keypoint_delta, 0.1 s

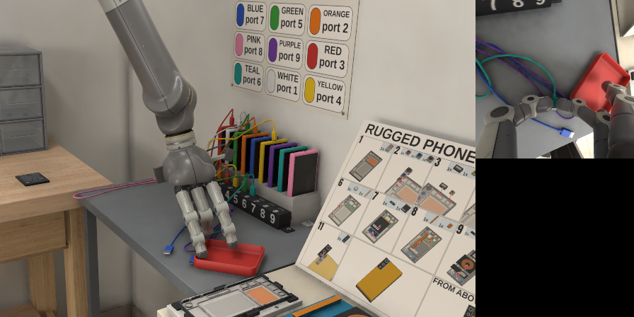R -52 453 991, 26 96 -12, 30 -19 -93, 5, tips 0 -15 158, 30 95 176, 0 13 160, -30 99 175. Base. Camera 473, 1 29 96, 100 -4 0

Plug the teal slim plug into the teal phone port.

R489507498501499493496501501t500507496i500501500m500489494r500500500
